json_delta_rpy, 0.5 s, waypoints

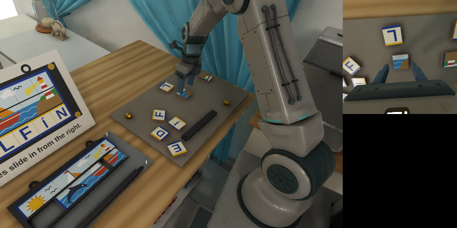R 460 -316 55, 0 0 -100, -12 -99 0, 62. Camera 189 395 626, 29 -66 -70, -87 -48 9

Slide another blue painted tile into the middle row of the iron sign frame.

{"arm": {"position": {"x": -0.1, "y": -5.1, "z": -0.4}, "rotation": {"roll": -0.2, "pitch": -0.1, "yaw": -0.1}}}
